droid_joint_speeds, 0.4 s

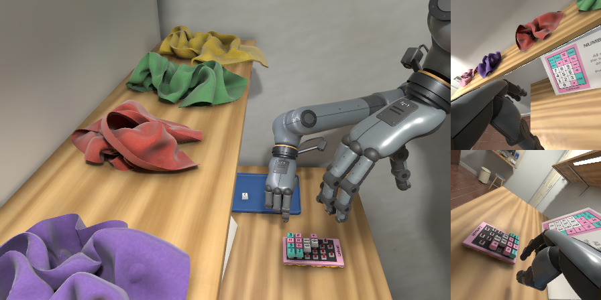R joints -18 51 9 110 85 -65 -53, 423 -389 70, 3 8 -100, 62 78 8, 10, tips 16 28 124, 25 65 125, 6 44 75, -13 40 67. L joints 89 52 -59 109 -112 93 -107, 500 -1 393, 0 0 -100, -100 0 0, 96, tips 17 13 122, 29 -106 123, 6 -107 125, -18 -107 121. Torso joints 727. Camera 826 398 715, -27 -84 -47, -95 32 -3

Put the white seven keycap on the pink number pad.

[0.61, 0.23, -0.03, -1.16, 0.26, -0.44, -0.79, 0.89, 0.000, 0.000, 0.000, 0.000, 0.000, 0.000, 0.000, 0.000, 0.000, 0.000, 0.000, 0.000, 0.00, 0.00, 0.00, 0.00, 0.00, 0.00, 0.00, 0.00, 0.000, 0.000, 0.000, 0.000, 0.000, 0.000, 0.000, 0.000, 0.000, 0.000, 0.000, 0.000, 0.000]
